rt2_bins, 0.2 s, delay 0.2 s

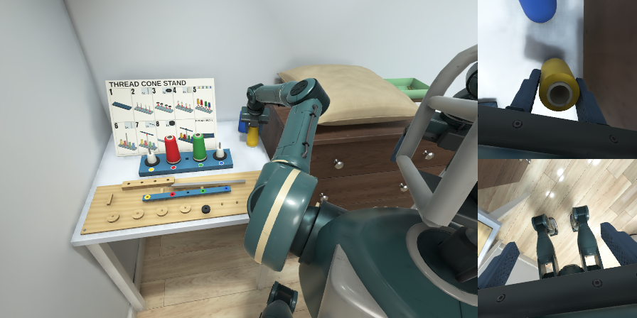R 352 -21 1063, 0 0 -100, 0 -100 0, 110. L 567 514 833, 23 11 -97, 42 -91 0, 44. Base. Camera -216 168 1417, 66 35 -66, 50 -87 4

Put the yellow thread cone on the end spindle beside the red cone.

0 128 128 128 128 128 128 0 123 131 158 128 128 128 170 128 128 128
